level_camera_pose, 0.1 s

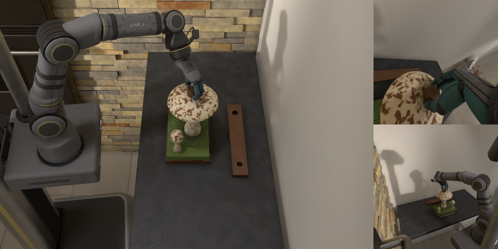R 17 893 830, 0 100 1, 49 1 -87, 28, tips 11 19 104, 21 60 105, 5 59 105. Base. Camera 1134, 0 79 62, 100 0 0
R504723457500600501549501413028t500500500i500500500m500500500 B500500500

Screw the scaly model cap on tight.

R505723457500600500498500400013t506525492i497486497m500488496
